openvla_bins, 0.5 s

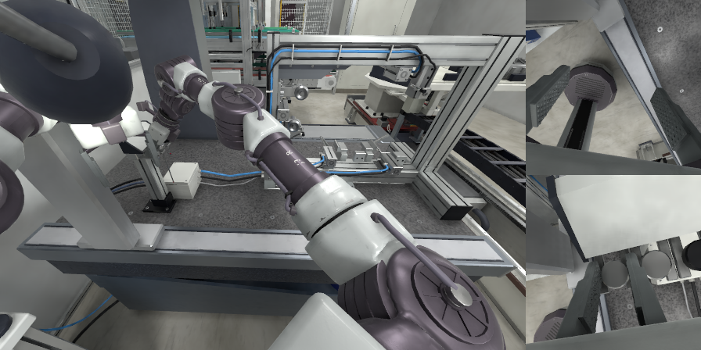R -371 -75 655, -62 60 51, 4 -62 78, 30. L -316 -12 476, 0 78 62, 73 -42 53, 104. Camera 649, 0 -78 -62

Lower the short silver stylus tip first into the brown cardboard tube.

175 114 114 128 136 134 0 128 128 128 128 128 128 255
